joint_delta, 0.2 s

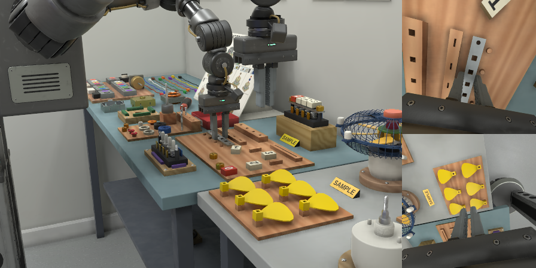R joints 134 47 -129 120 -71 22 63, 450 -350 1073, 0 0 -100, -100 -7 0, 8. L joints 101 8 -125 96 -55 7 -89, 515 100 874, 1 0 -100, -100 -7 -1, 21. Torso joints 748. Base. Camera 69 -1175 1274, 28 92 -28, 95 -30 -3

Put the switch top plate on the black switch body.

R500500500501500500501501 L529507514518485520509479 B500500500
